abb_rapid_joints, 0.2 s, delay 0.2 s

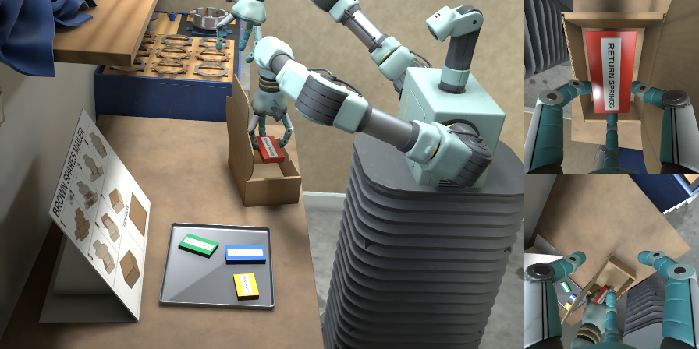R joints 128 36 -99 80 -111 119 -8, 553 -231 1160, 26 6 -96, -95 -19 -26, 85, tips 0 -50 147, 44 25 147, -43 25 147. L joints 112 5 -98 86 -100 104 86, 469 -46 983, -1 1 -100, 75 66 0, 55, tips 0 38 146, 33 -19 146, -27 -15 146. Torso joints 272. Base. Camera 618 1448 1787, -8 -85 -52, -100 5 8
T_ROB_R: MoveAbsJ [128.1,36.4,-98.5,79.8,-110.5,118.6,-7.6], vmax, fine, tool0;
T_ROB_R: g_MoveTo 84.6;
T_ROB_R: Set_thumb [0.0,-49.9,147.0];
T_ROB_R: Set_index [44.0,25.3,146.7];
T_ROB_R: Set_middle [-43.5,25.0,146.6];
T_ROB_L: MoveAbsJ [112.1,5.2,-98.4,85.8,-100.1,104.2,86.4], vmax, fine, tool0;
T_ROB_L: g_MoveTo 54.7;
T_ROB_L: Set_thumb [0.0,37.8,146.3];
T_ROB_L: Set_index [32.7,-19.0,146.2];
T_ROB_L: Set_middle [-26.9,-14.5,145.7];
Set_torso [272.1];
Set_base [0.0,0.0,0.0];

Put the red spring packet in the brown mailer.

T_ROB_R: MoveAbsJ [128.1,36.3,-98.5,79.8,-110.5,118.6,-7.6], vmax, fine, tool0;
T_ROB_R: Set_thumb [0.0,-50.1,147.0];
T_ROB_R: Set_index [44.2,25.8,146.8];
T_ROB_R: Set_middle [-43.9,25.1,146.6];
T_ROB_L: MoveAbsJ [103.3,1.6,-101.3,84.5,-105.1,96.8,92.1], vmax, fine, tool0;
T_ROB_L: g_MoveTo 39.9;
T_ROB_L: Set_thumb [0.0,29.3,144.4];
T_ROB_L: Set_index [24.7,-8.0,143.2];
T_ROB_L: Set_middle [-24.9,-13.5,144.7];
Set_base [0.0,-0.1,0.0];
